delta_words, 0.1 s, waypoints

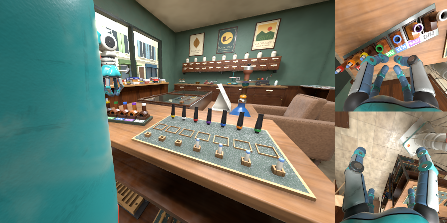R 382 -63 -209, 0 100 0, -53 0 85, 126, tips 0 -73 123, 72 0 123, 0 72 123, -72 0 123. L -261 70 543, 1 100 2, 100 -1 4, 20, tips 0 17 123, 16 0 123, 0 -17 123, -17 0 123. Base. Head 58 16. Camera 1065, 0 28 96, 100 0 0

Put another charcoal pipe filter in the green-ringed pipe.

R right 0 tipaway 0 L right 81 down 9 near 62 ccw 2 close 1t500500500i500500500m500501500r500500500 B500500499 E497502
